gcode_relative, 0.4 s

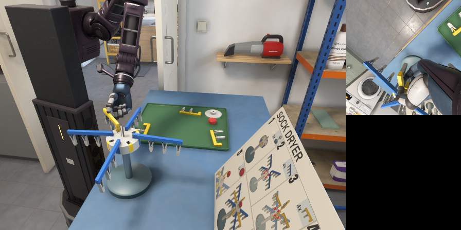R -302 -431 201, -96 -26 -10, 10 4 -99, 3, tips 14 27 91, 16 48 92, 6 38 54, -9 36 49, -18 35 44. Base. Camera -759 -845 556, 78 35 -52, 41 -91 -1

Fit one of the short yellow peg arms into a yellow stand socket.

G91 G1 X0.0 Y0.3 Z-8.4 A0.0 B0.0 C0.0 S0.4
